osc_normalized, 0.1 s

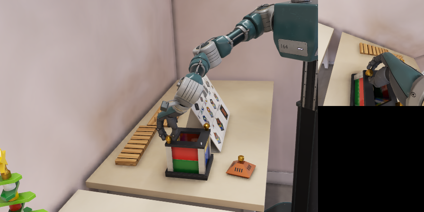R 668 -59 160, 0 1 -100, 22 -98 -1, 18, tips 5 31 124, 25 63 125, 6 65 125, -10 43 56, -22 42 51. Base. Camera 1222 892 714, -45 -81 -36, -85 51 -9

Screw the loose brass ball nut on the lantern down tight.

[0.001, 0.002, -0.001, 0.000, 0.001, 0.299, 0.54, 0.002, -0.008, 0.000, -0.005, 0.012, 0.002, 0.000, 0.000, 0.000, 0.000, 0.000, 0.000, 0.000, 0.000, 0.000, 0.000, 0.000, 0.000]
